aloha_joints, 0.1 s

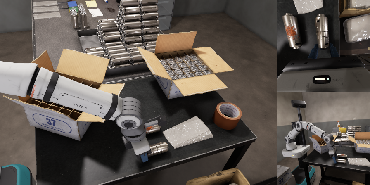R joints -73 55 61 5 51 160, 260 725 820, 0 25 -97, 100 0 0, 37. Torso joints 390. Camera 659 524 1498, -68 29 -67, 33 94 6
[-1.280, 0.952, 1.063, 0.093, 0.884, 2.798, 0.33, 0.390]

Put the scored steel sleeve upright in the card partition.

[-1.280, 0.944, 1.062, 0.095, 0.887, 2.798, 0.31, 0.390]
